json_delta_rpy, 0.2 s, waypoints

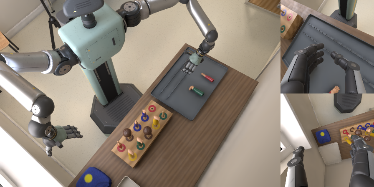R 431 -440 463, 0 0 -100, 0 100 0, 126, tips 0 -75 145, 23 74 147, 0 74 147, -23 74 147. L 384 411 100, -15 -58 -80, -67 66 -35, 17, tips 0 18 145, 23 -17 147, 0 -17 146, -23 -17 147. Base. Camera 882 -292 1454, -37 24 -90, 64 76 -6

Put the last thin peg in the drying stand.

{"right": {"position": {"x": 0.1, "y": 0.0, "z": 0.0}, "index": {"index_x": 0.0, "index_y": -0.1, "index_z": 0.0}, "middle": {"middle_x": 0.0, "middle_y": -0.1, "middle_z": 0.0}, "ring": {"ring_x": 0.0, "ring_y": -0.1, "ring_z": 0.0}}, "left": {"position": {"x": -18.6, "y": 37.0, "z": -4.6}, "rotation": {"roll": 7.2, "pitch": -3.7, "yaw": -5.2}, "thumb": {"thumb_x": 0.0, "thumb_y": 0.4, "thumb_z": 0.1}, "index": {"index_x": 0.0, "index_y": 0.1, "index_z": 0.0}, "middle": {"middle_x": 0.0, "middle_y": -0.1, "middle_z": 0.0}, "ring": {"ring_x": 0.0, "ring_y": 0.1, "ring_z": 0.0}}, "base": {"forward": 0.1, "left": -0.2, "turn_left": 0.0}}
